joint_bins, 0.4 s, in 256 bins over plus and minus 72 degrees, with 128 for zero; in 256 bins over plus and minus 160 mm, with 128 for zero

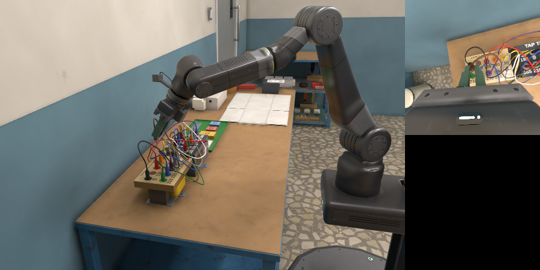R joints -31 37 66 -19 50 48, 692 246 245, 52 3 -85, -11 -99 -10, 11. Torso joints 322. Base. Camera 294 1139 628, 25 -89 -38, -96 -26 -3

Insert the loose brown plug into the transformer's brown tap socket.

131 138 136 106 104 134 0 128 128 128 128
